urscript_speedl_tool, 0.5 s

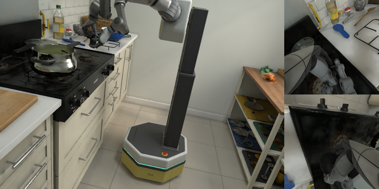R -298 388 1711, -84 29 45, -12 73 -68, 73, tips 11 5 134, 26 96 135, 7 93 135, -11 47 60. L -306 377 1715, 30 95 7, 90 -26 -35, 11, tips 16 -30 122, 18 -67 124, 7 -47 80, -11 -44 71. Base. Camera 1408, 6 40 91, 99 -15 0

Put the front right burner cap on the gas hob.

speedl(in_tool([0.000, 0.000, 0.000, 0.00, 0.00, 0.00]), a=5) # right
rq_move(112) # right
set_thumb([0.000, 0.000, 0.000]) # right
set_index([0.000, 0.000, 0.000]) # right
set_middle([0.000, 0.000, 0.000]) # right
set_ring([0.000, 0.000, 0.000]) # right
speedl(in_tool([0.002, -0.003, -0.027, 0.00, 0.00, 0.00]), a=5) # left
rq_move(227) # left
set_thumb([0.000, 0.000, 0.000]) # left
set_index([0.000, 0.000, 0.000]) # left
set_middle([0.000, 0.000, 0.000]) # left
set_ring([0.000, 0.000, 0.000]) # left
set_base([0.000, 0.000, 0.000])
